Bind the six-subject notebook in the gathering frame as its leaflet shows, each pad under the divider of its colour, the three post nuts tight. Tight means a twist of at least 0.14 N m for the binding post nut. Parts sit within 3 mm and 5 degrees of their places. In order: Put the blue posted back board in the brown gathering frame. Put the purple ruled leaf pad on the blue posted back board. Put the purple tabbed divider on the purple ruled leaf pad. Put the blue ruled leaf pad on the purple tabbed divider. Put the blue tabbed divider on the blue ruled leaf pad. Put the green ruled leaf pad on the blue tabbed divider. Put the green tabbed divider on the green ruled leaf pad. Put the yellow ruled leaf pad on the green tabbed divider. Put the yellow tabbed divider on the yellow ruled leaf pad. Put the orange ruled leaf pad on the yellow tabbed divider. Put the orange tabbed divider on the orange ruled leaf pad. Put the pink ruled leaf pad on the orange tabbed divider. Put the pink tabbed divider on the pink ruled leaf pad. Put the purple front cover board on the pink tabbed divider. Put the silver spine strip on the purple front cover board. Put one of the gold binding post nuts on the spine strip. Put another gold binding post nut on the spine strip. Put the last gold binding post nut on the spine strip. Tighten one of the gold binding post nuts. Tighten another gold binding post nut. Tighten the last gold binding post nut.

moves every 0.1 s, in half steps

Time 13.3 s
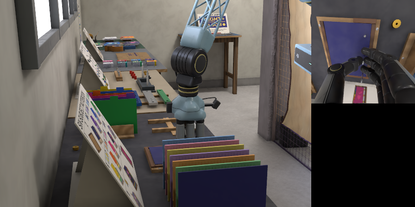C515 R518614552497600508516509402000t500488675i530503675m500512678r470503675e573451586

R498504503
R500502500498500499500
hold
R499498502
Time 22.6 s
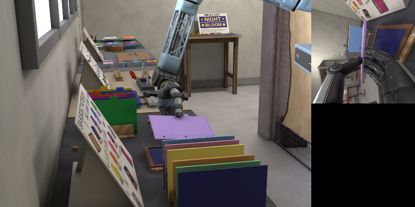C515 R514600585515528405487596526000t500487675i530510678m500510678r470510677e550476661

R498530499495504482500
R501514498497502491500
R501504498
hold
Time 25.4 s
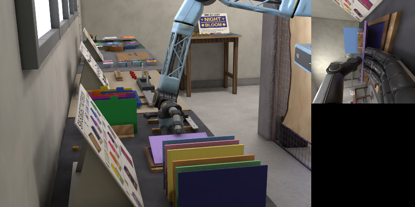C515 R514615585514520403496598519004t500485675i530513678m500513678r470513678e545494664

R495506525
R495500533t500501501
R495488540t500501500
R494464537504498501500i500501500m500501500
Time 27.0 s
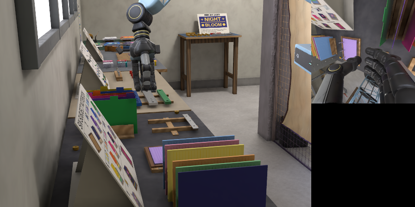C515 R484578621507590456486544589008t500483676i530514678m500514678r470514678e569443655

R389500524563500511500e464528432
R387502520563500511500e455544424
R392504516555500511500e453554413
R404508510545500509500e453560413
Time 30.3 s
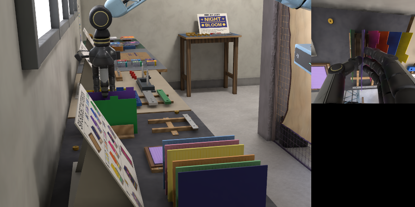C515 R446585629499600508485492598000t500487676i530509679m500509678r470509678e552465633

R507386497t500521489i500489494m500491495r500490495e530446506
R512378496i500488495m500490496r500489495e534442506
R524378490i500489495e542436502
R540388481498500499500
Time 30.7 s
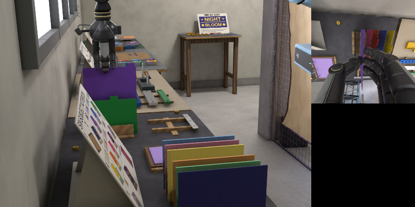C515 R449559628498600508485492598000t500490675i530508678m500509677r470509678e559453634

R567420468491500499500
R590458457481500497500
R595502453464500493500
R587532453449500490500
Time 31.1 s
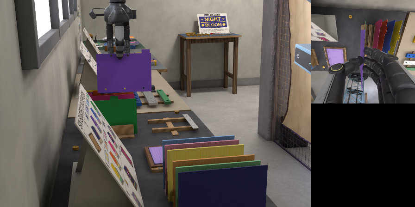C515 R465549620499600496485504599000t500490675i530508678m500508677r470509678e572437637

R581554456439500487500
R579562455436500488500
R577570451436500488500
R574578451435500490500
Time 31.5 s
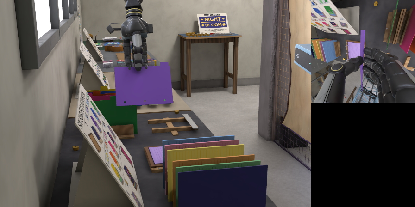C515 R482560609507590456486545588000t500490675i530508678m500508677r470509678e574438656

R571584452435500490500
R571588449435500490500e461594607
R568592447436500491500e451600568
R564596444439500490500e440608535
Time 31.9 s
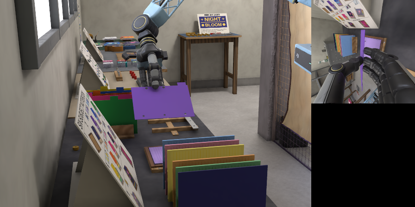C515 R496577598513562423490578561000t500490675i530508678m500508677r470509678e567454675

R559598448443500491500e433616510
R549594453450502492500e432618493
R540586459458502494500e441610487
R530572467472500495500
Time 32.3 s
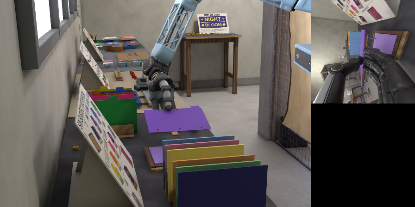C515 R506595587515531406495595531000t500490675i530508678m500508677r470509678e554476675

R518558476482500498500
R511544483
R507530490
R503514495
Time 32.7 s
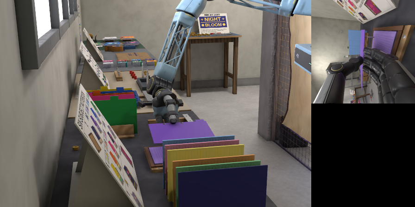C515 R509604584515523404496597523000t500490675i530508678m500508677r470509678e550489676

R501504498
hold
hold
R500506500503500499500
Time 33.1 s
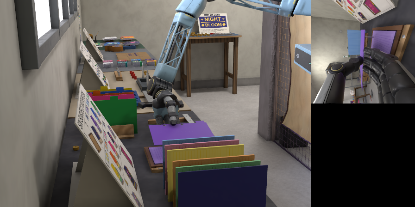C515 R509605583515524404496597523000t500490675i530508678m500508677r470509678e550489676

R497514501506498499500
R497518501
R498514499
R500510500
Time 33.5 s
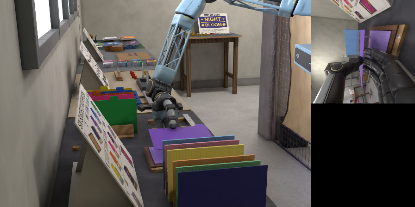C515 R509608583516526405496597525000t500490675i530508678m500508677r470509678e549490675

R501506498
R503508499
R503510499
R501510498
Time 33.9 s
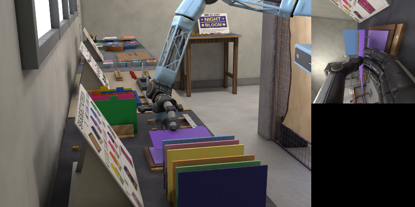C515 R509610583516526405496597525000t500490675i530508678m500508677r470509678e549492675

R499510497
hold
hold
hold
R497496501500498500500
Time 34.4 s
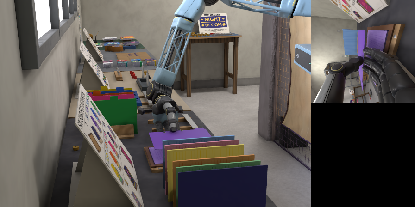C515 R509611583516526405496597525000t500490675i530508678m500509677r470509678e548493675

R494494501
R496494502500498500500
R499496504
R506498506500504500500
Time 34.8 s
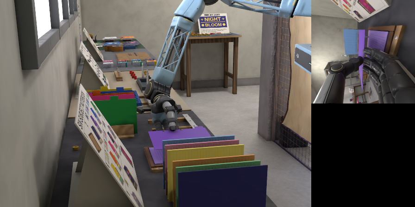C515 R509610583518526405496597525000t500490675i530508678m500509678r470509678e548492674

R508500506501506498500
R506500502500506500500t500519491m500489495r500488495
R499500497500502500500
R495500497500496500500
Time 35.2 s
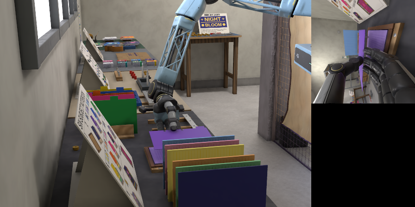C515 R509610584515526404497597526000t500490675i530508678m500508677r470508678e549492676

R495498497500492500500
R496500495
R499502497500500500500
R504502501500504500500
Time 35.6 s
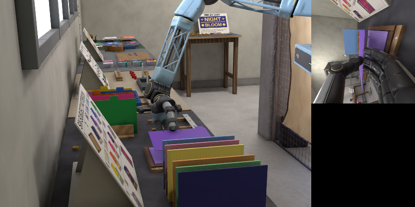C515 R509610583518526405496597526000t500490675i530508678m500508677r470509678e548492674

R507500500500506500500
R503500499500502500500
R498502496500498500500
hold
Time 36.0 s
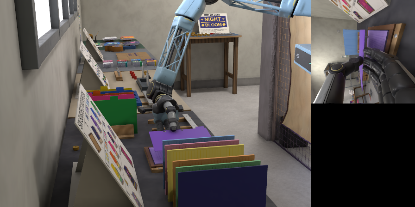C515 R509611583516526405496597526000t500490675i530508678m500508677r470509678e549492675

R500504500
hold
hold
hold
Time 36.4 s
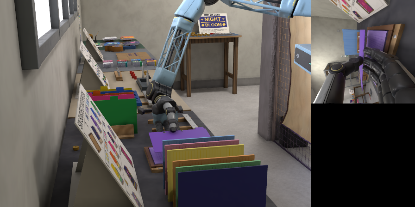C515 R509611583517526405496597526000t500490675i530508678m500508677r470509678e548493675

hold
R501502498t500510496i500494498m500495498r500494498
R501506498t500499500i500499500m500499500r500499500
R501510498i500501500m500501500r500501500
R501512498
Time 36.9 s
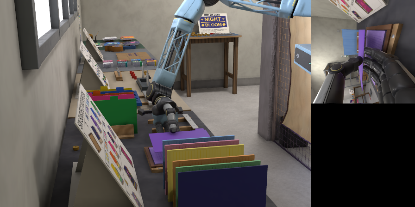C515 R509612583516526405496597526000t500488676i530509678m500509678r470509678e548494675

R501512498t500500499i500501500m500501500r500501500
R500512500t500499500i500501500m500501500r500501500
R498508506t500497500i500503500m500503500r500503500
R498506513t500497500i500503499r500503499
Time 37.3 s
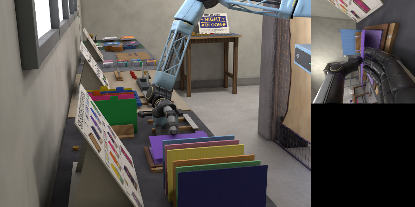C515 R509615584517526405496597526002t500486675i530512678m500512678r470512678e548496675

R500506522
R504506527t500499500i500501500r500501500
R504500534
R506490538501500503500
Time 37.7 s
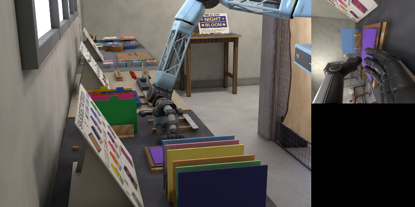C515 R510615590516526405496597526005t500485675i530513678m500513678r470514678e549496677

R504472529503496517500i500501500
R501456513509492533500t500499500m500501500
R500442493515486549500r500501500e525406485
R505442479518480558500e528396476
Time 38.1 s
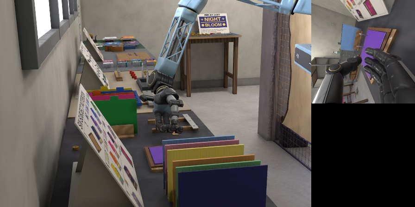C515 R510606592514537408470590531006t500484675i530514678m500514678r470514678e553484679

R509446465519476564500e530400470
R510452453519472564500
R511458445519470564500
R512460440521466562500
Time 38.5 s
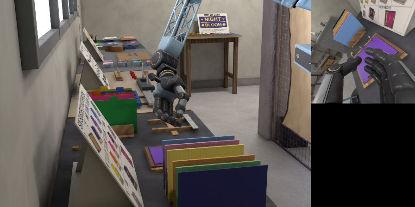C515 R512598582511555417428562531007t500484675i530514678m500514678r470515678e559465672

R512466436520464560500
R513468431521462558500
R513472427521460555500
R514472425521456555500
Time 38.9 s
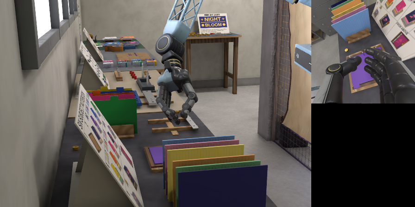C515 R514592568507570428404523513007t500484675i530514678m500514678r470515678e564452662

R514474422522454553500
R515476421521452551500
R516476419522450546500
R515478421523446545500
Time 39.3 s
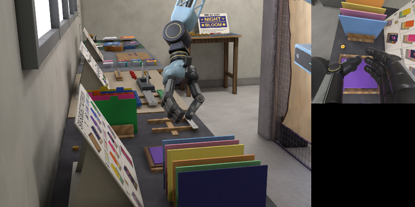C515 R517587552503581441403488479007t500484675i530514678m500514678r470515678e568443646

R513480420522446542500
R515482421523446537500
R514484425522444535500e525480406
R516484424522442532500e525486410
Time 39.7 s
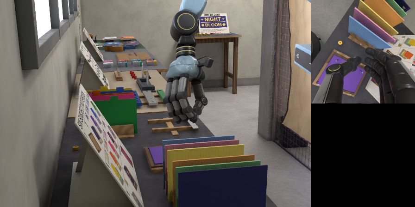C515 R520584536501590456425471440007t500484675i530514678m500514678r470515678e573437625

R512486426524440528500e526490404
R513486424525438527500e529494396
R513490427525438524500e526500401
R512494433525438520500
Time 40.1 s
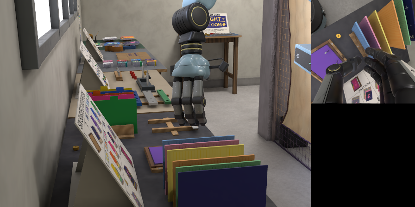C515 R523581522501596472464474410007t500484675i530514678m500514678r470515678e578436606

R510496442523440516500
R509500451523444513500
R506504466519454508500
R505506475515462506500
